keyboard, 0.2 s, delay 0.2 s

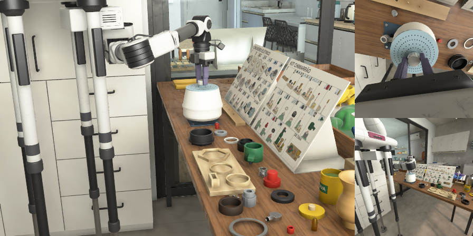R 88 359 1660, 0 100 0, 54 0 -84, 32. Base. Camera 527, -1 29 96, 100 3 0

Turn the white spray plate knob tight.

> e24 x10
